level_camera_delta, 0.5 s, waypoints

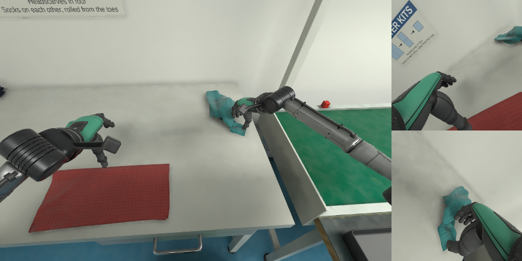R 179 485 505, -3 100 6, -36 -7 93, 52, tips 15 13 124, 21 80 125, 4 80 126, -13 81 122, -28 83 110. L -241 382 307, -2 96 26, 11 26 -96, 96, tips 15 13 123, 21 -106 124, 4 -106 125, -12 -107 122, -28 -104 103. Base. Head -6 41. Camera 1319, 1 73 68, 100 -1 0

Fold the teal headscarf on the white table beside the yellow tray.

R506506505498506499501t500500500i500500500m500500500r500499500l500500500 L500500500t500499500i500500500m500500500r500500500l500499500 B500500500 E500501
